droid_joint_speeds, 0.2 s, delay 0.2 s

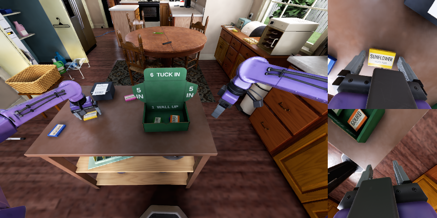R joints 137 50 48 100 -32 -87 8, 520 -232 948, 7 18 -98, 81 -59 -5, 60. L joints 104 60 65 77 -62 -85 64, 595 449 815, 16 7 -99, 41 -91 0, 94. Torso joints 632. Base. Head 2 46. Camera 131 3 1349, 70 2 -72, 3 -100 0

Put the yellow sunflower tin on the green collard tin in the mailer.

[0.00, 0.00, 0.00, 0.00, 0.00, 0.00, 0.00, 0.36, 0.01, 0.01, 0.00, 0.01, 0.00, -0.01, 0.00, 0.14, 0.000, 0.000, 0.000, 0.00, 0.00, 0.00]
